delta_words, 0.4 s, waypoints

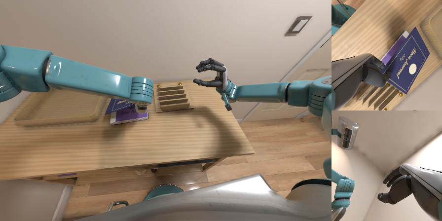R 122 239 354, -99 -9 -9, 8 -100 3, 31, tips 15 24 125, 21 70 125, 4 70 126. L -115 379 377, -13 35 93, 5 -93 36, 0, tips 21 -55 116, 21 -67 127, 4 -69 126. Base. Head -11 52. Camera 547, 0 79 62, 100 0 0

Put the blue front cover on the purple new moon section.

R right 0 tipaway 0t500500500i500500500m500500500 L left 8 down 27 away 15 ccw 5 tipleft 1t500485489i500515496m500500499 B500501500
